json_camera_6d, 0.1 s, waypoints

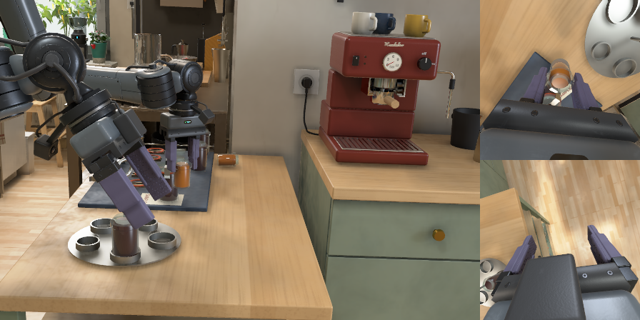R -118 54 709, 53 83 19, -8 27 -96, 94. L -136 11 1276, -4 96 28, -85 11 -52, 45. Base. Camera 1302, 4 -96 -28
{"right": {"position": [-0.118, 0.054, 0.709], "rotation": [0.846, -0.491, -0.208, -0.081, 0.267, -0.960], "gripper": 0.094}, "left": {"position": [-0.136, 0.011, 1.276], "rotation": [0.525, 0.260, -0.810, -0.850, 0.110, -0.516], "gripper": 0.045}, "base": [0.000, 0.000, 0.000]}

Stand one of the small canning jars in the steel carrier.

{"right": {"position": [-0.118, 0.054, 0.709], "rotation": [0.846, -0.491, -0.209, -0.081, 0.268, -0.960], "gripper": 0.094}, "left": {"position": [-0.164, 0.030, 1.240], "rotation": [0.642, 0.241, -0.728, -0.766, 0.146, -0.626], "gripper": 0.040}, "base": [0.000, 0.000, 0.000]}
